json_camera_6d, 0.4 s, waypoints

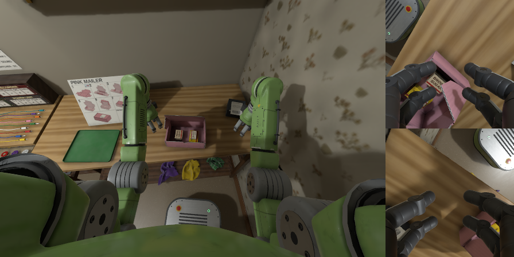R 250 3 671, 0 54 84, -76 55 -35, 34, tips 19 -25 146, 18 25 146, -18 25 146, -18 -25 146. L -200 -18 692, 0 53 85, -65 -64 40, 34, tips 18 25 146, 18 -25 147, -18 -25 147, -18 25 147. Base. Camera 781, 0 -54 -84
{"right": {"position": [0.250, 0.003, 0.671], "rotation": [0.655, 0.637, -0.407, -0.756, 0.551, -0.354], "gripper": 0.034, "thumb": [0.019, -0.025, 0.146], "index": [0.018, 0.025, 0.146], "middle": [-0.018, 0.025, 0.146], "ring": [-0.018, -0.025, 0.146]}, "left": {"position": [-0.200, -0.018, 0.692], "rotation": [-0.756, 0.557, -0.343, -0.654, -0.640, 0.403], "gripper": 0.034, "thumb": [0.018, 0.025, 0.146], "index": [0.018, -0.025, 0.147], "middle": [-0.018, -0.025, 0.147], "ring": [-0.018, 0.025, 0.147]}, "base": [0.000, 0.000, 0.000]}

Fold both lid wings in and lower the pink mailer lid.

{"right": {"position": [0.252, 0.003, 0.672], "rotation": [0.655, 0.638, -0.405, -0.756, 0.550, -0.356], "gripper": 0.035, "thumb": [0.019, -0.025, 0.147], "index": [0.018, 0.025, 0.146], "middle": [-0.018, 0.025, 0.146], "ring": [-0.018, -0.025, 0.147]}, "left": {"position": [-0.198, -0.017, 0.692], "rotation": [-0.756, 0.556, -0.345, -0.654, -0.641, 0.401], "gripper": 0.034, "thumb": [0.018, 0.025, 0.146], "index": [0.018, -0.025, 0.147], "middle": [-0.018, -0.025, 0.147], "ring": [-0.018, 0.025, 0.147]}, "base": [-0.010, 0.039, 0.015]}
